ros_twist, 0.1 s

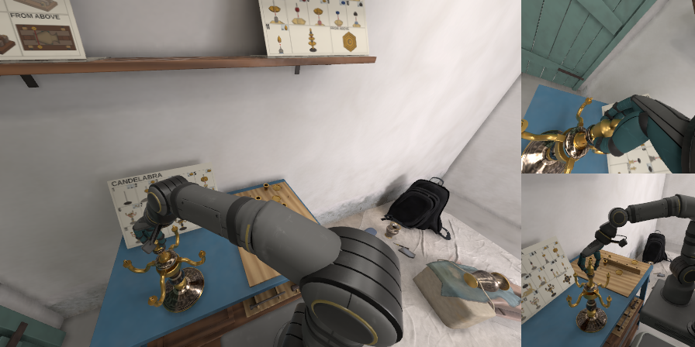R 367 292 290, 0 0 -100, 62 79 0, 22, tips 12 22 104, 20 57 105, 5 56 105. Base. Camera 21 128 707, 76 -29 -59, -36 -93 0

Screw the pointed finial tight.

twist: {linear: {x: -0.004, y: 0.000, z: -0.001}, angular: {x: -0.01, y: 0.01, z: -1.72}}
gripper: {position: 0.007}
thumb: {thumb_x: 0.000, thumb_y: 0.000, thumb_z: 0.000}
index: {index_x: 0.000, index_y: 0.000, index_z: 0.000}
middle: {middle_x: 0.000, middle_y: 0.000, middle_z: 0.000}
cmd_vel: {linear: {x: 0.000, y: 0.000}, angular: {z: 0.00}}
